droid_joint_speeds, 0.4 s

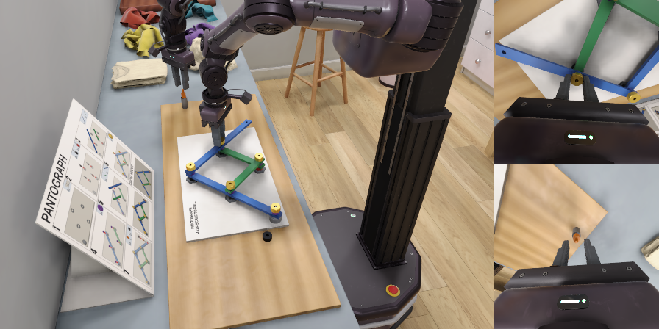R joints 100 44 -125 75 -64 14 81, 557 -344 884, 0 0 -100, 65 -76 0, 29. L joints 101 -5 -128 81 -53 16 -31, 470 -39 854, 0 0 -100, 48 88 0, 23. Torso joints 754. Base. Camera 540 924 1541, -12 -77 -63, -98 18 -3

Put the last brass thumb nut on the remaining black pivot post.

[0.00, 0.00, 0.00, 0.00, 0.00, 0.00, 0.00, 0.74, 0.01, -0.01, 0.01, 0.02, 0.00, -0.03, -1.94, 1.00, -0.002, 0.000, 0.000, 0.000]
